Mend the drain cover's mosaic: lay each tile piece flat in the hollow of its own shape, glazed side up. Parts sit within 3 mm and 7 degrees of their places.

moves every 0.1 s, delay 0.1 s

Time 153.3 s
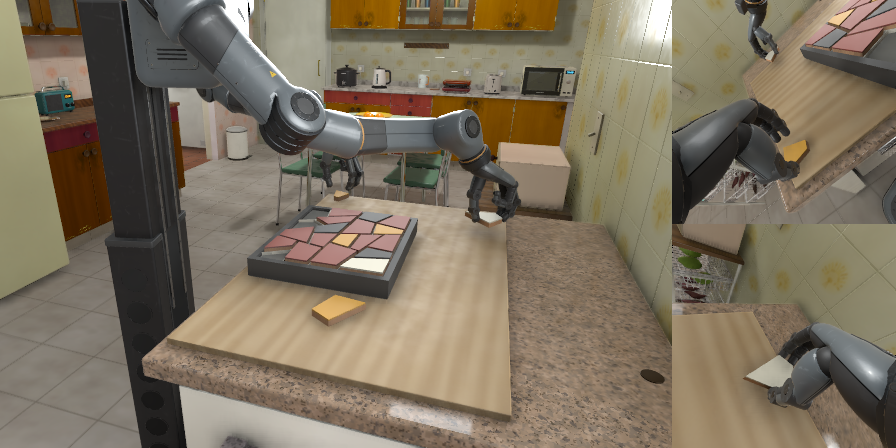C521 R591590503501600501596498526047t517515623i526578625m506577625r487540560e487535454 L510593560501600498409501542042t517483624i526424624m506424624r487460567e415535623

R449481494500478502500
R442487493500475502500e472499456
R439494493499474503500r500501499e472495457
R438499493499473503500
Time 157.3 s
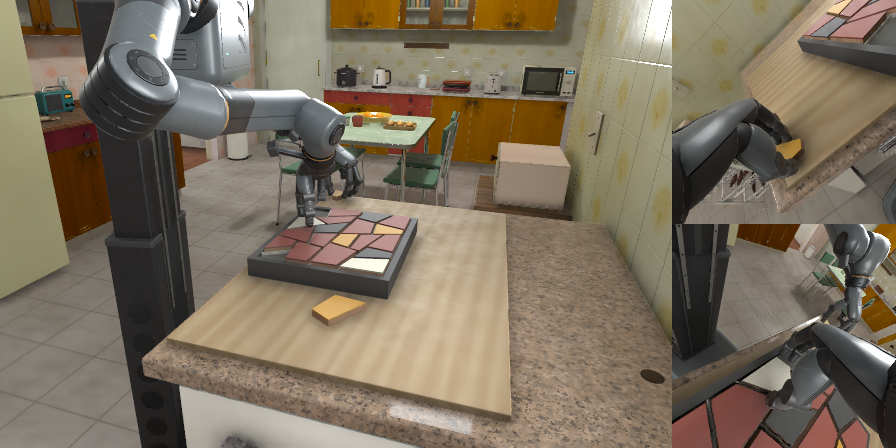C521 R492588490501600494485506599060t516508623i527585625m506585625r487540566e443518403 L510599560501600498409501542030t517479624i525437625m506428625r487460567e415536621

Rr500500501 Lt501492499
R500499500 Lr500500497
R500496500 L500496500t500493499i500504499m500504499r500500497
R500491499 L500490499t500492498r500500497
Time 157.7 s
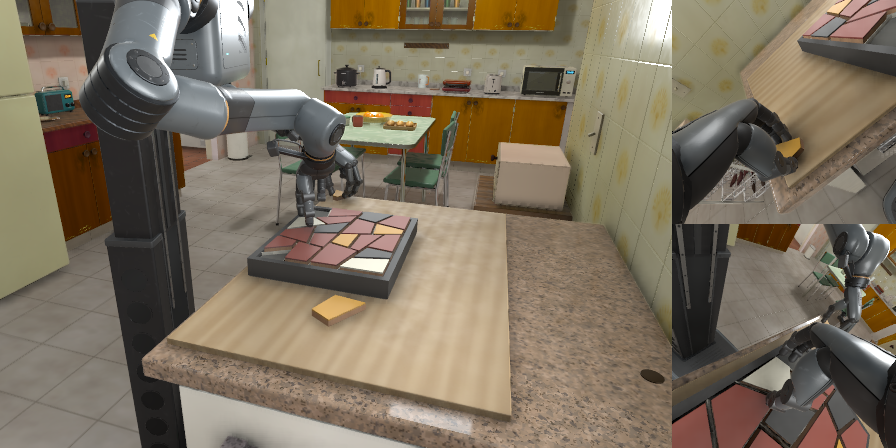C521 R492588490501600494485506599060t516508623i527585625m506585625r487540567e443518403 L510598560501600498409501542027t517476624i525435624m506429625r487460564e415536621

R501487494500498500500 L499483496500501500500r500500497
R503485488500496500500t500501500 L499477491500503500500t500490498i500505499m500506498r500500497
R505487479501495500500i500499500m500499500 L498473480501506500500
R507492470501493501500 L497474468501510501500t501490498r500499497
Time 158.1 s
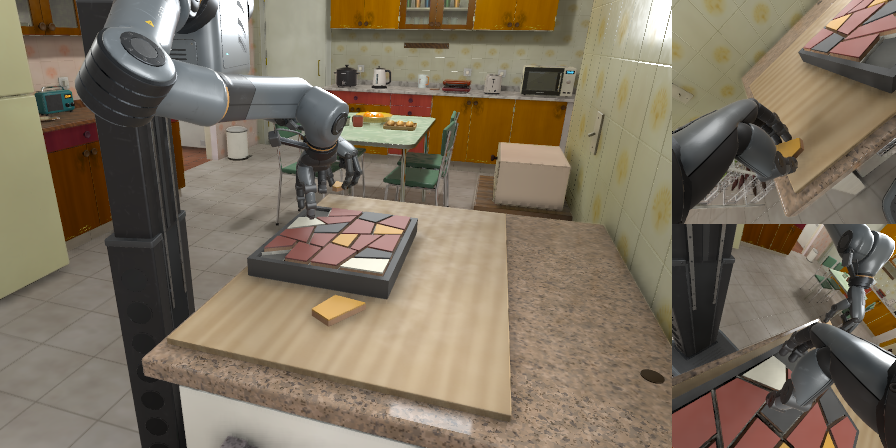C521 R493582487502600494482506598060t517509623i527585625m506585625r487540567e443514401 L510590557501600499410501544026t516476623i525436624m506429624r487460560e416535623

R508497462501491501500 L496477454501514502500i500505499
R509499457502489500500 L494482446501516502500t501489498
R510500456502489501500 L492489442501517502500t501488497i500506498m500507498r500499499
R510499456501489501500 L490495441501518502500t501487497
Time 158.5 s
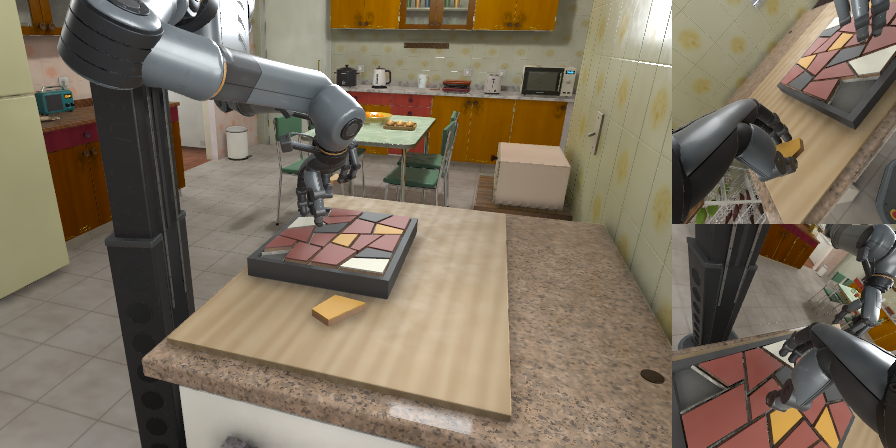C521 R496581470502600496468504595059t517509623i527584625m506585625r487540567e442503397 L507581536499600501422498563026t517476623i525436624m506430624r487459557e428542620

R509499457501489501500 L489499441500519501500r500499499
R509499457501489501500 L488500440500519501500
R510500457501489500500 L486500440501518502500
R510500456501489501500 L485500440501518502500
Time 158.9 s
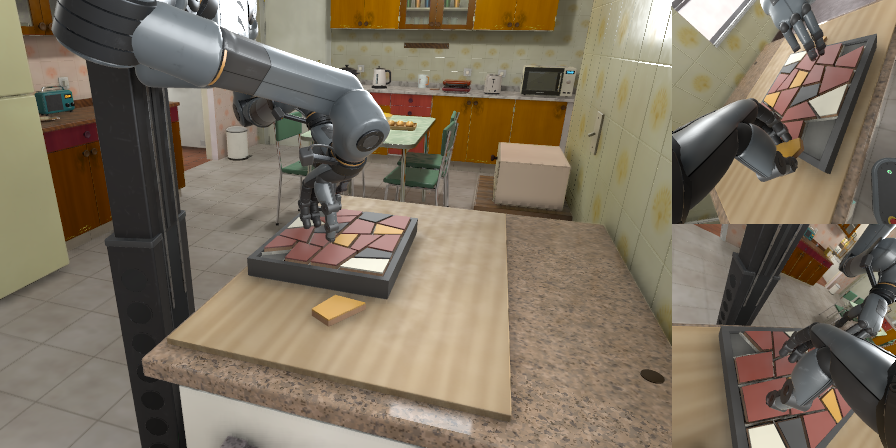C521 R501580451502600499452502588059t517509623i527584625m506585625r487540567e442497396 L502581510498600504443496582026t517476623i525437624m506430624r486458556e445550607

R510500455501489501500 L484500440501518501500
R509500457501489501500 L483499441501518501500
R508502458501489501500 L481499440501519501500e537497458
R508505461500490501500 L479499440501519501500e538492457
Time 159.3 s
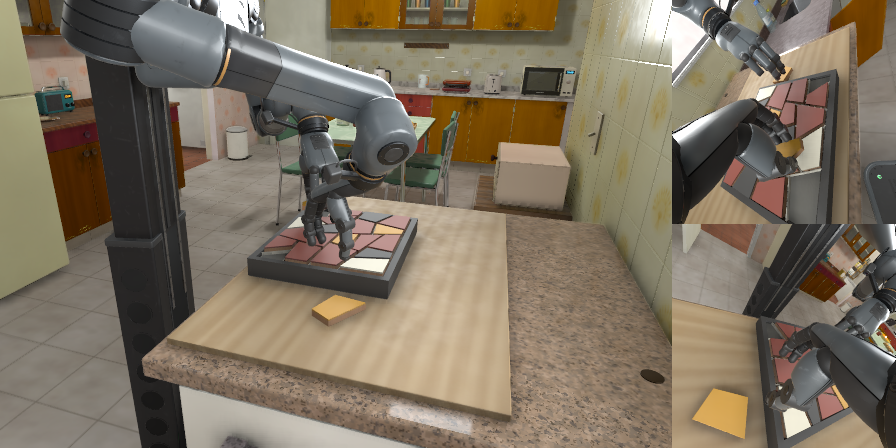C521 R505581432501600501438500579059t517509623i527584625m506585625r487540567e444497396 L494581485498600508468492594026t517476623i525437624m506430624r486458556e460554589

R508511468500492501500 L479501441501518501500e529490453
R506517476500494501500 L479502443500517501500e521488452
R503520485500496500500 L479505449500516500500e526483459
R501519493 L481509458500513500500e531477468
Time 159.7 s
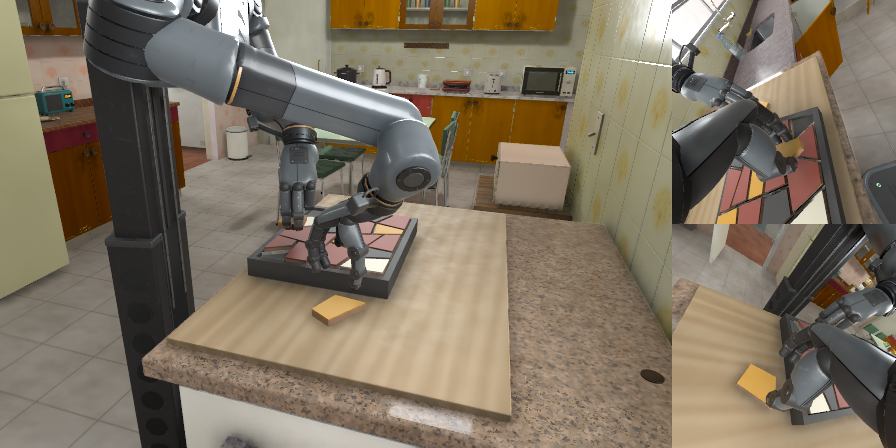C521 R508587419499600503430498571059t517509623i527584625m506585625r487540567e448501397 L485582460500599511495489599026t517476623i525437624m506430624r486458556e473549568

R500515498499499500500 L487511472499509501500e526479478
R500510501 L493509484499505501500e518485487
R500505502 L497505494e509493495
hold
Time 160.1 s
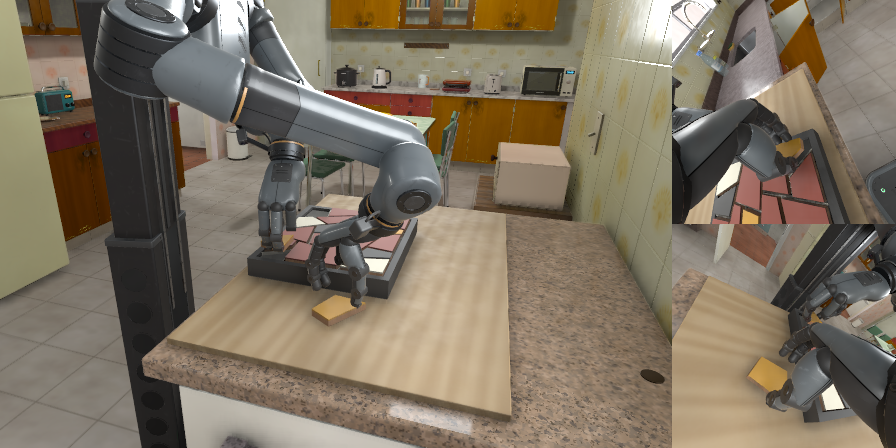C521 R508593418499600502429498570059t517509623i527584625m506585625r487540567e450506399 L480586449502599513507487599026t517476623i525437624m506430624r486458556e484541557

L500499500
hold
hold
hold
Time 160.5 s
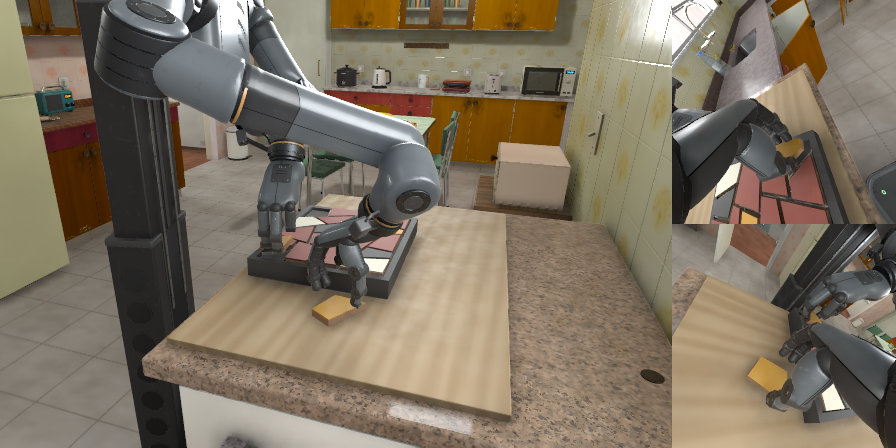C521 R508593418500600502429498570059t517509623i527584625m506585625r487540567e450506399 L480586449501599512506488599026t517476623i525437624m506430624r486458556e485540557

R500502500 L499501500501498500500
R499505500 L497502499501497500500e503496497
R499507500 L497503499501498500500e507494498
R500509500 L499505500e508494499
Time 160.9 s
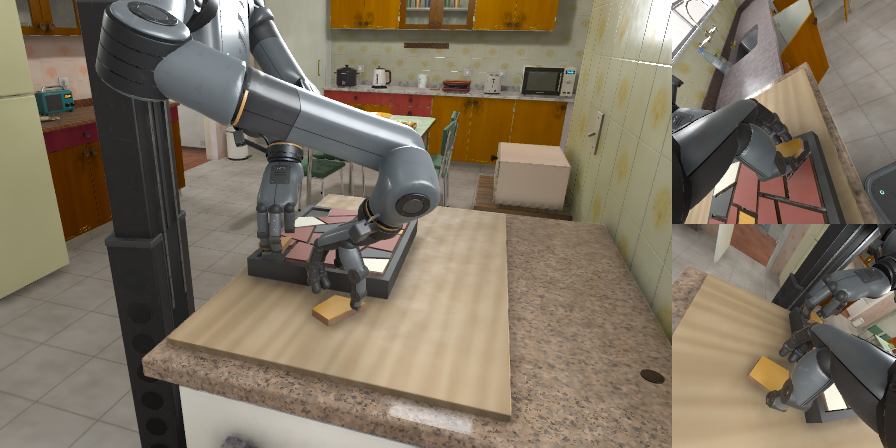C521 R508594418499600502429498570059t517509623i527584625m506585625r487540567e450507399 L479587448501599513504487599026t517476623i525437624m506430624r486458556e485540556

R501509500 L500505500e507495500
R501508500 L501504500e507495500
R500505500 L500502500e506495500
R499503501t500503500i500498500m500497500 L499501501t501490498i500504499m500505499e506495500
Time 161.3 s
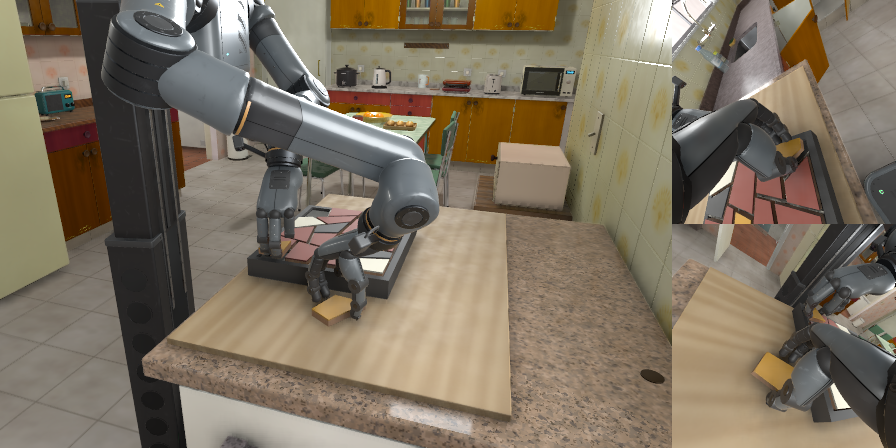C521 R508598418499600502429498570059t517509623i527584625m506585625r487540567e451509400 L479589448501599513503487599026t517476623i525437624m506430624r486458556e488537556

R499502501t500505500i500495500m500495500 L499501501t500497500i500501500m500502500e504496500
Rt500505500m500495500 Lt500501500i500499500m500499500
Rt500505500i500495500m500495500 Lt500501500i500499500
Rt500504500i500495500m500495500 Lt500502500i500498500m500498500
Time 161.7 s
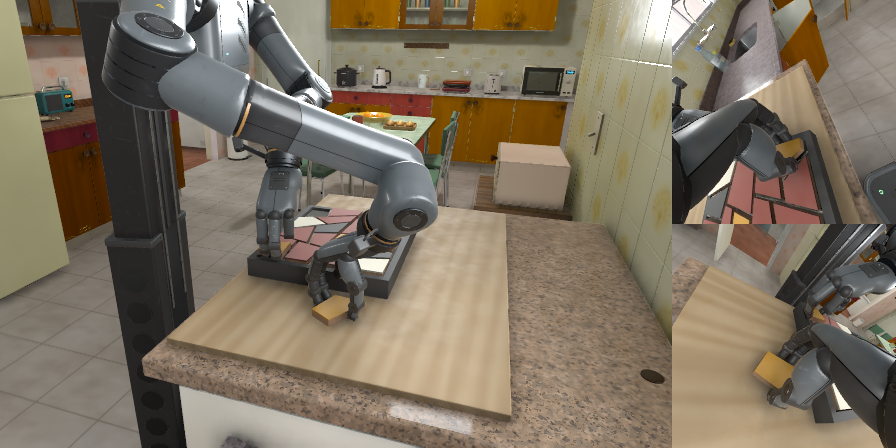C521 R507599418500600502429498570050t517514623i527579625m506580625r487540567e451509401 L479589449501599513503487599029t516477624i525435624m506429625r486458556e490536556

Rt500504500i500495500m500495500 Lt500502500i500498500m500497500
Rt500499500i499495500m500499500 Lt500505500i501491500m500494500r500501503
Ri499494500 Li501491500m500496500r500502506
Rt500505500i500498500m500497499r500500499 Lm500499500r500502507
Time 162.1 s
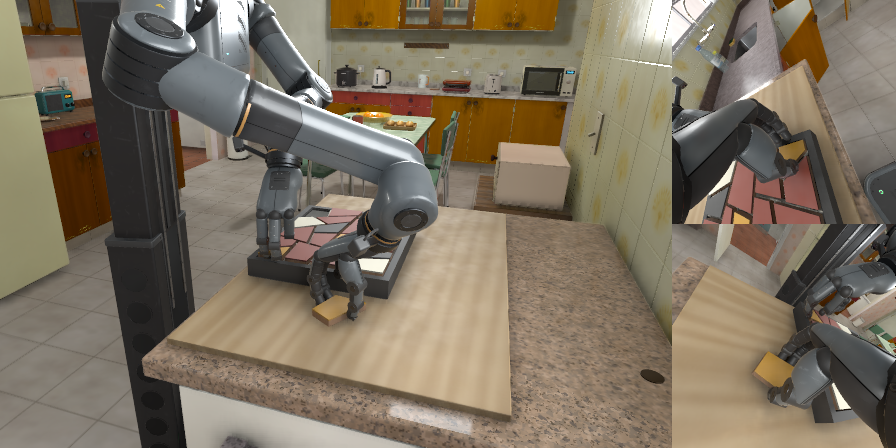C521 R508599418500600502429498570045t516514624i526574625m506577625r487540567e451509401 L479589449501599513503487599039t516481624i526428624m506424625r487459559e490536556

Rt501512499i500498499m500495499r500500497 Lr500501506
R500499500t501517498i500496499m500493498 L500499500i500499500r500500504
R500495500t501514498r500500497 L500496500r500500503e504497499
R500490500t501514498i499493499m500492498r500500497 L500491501e510492500
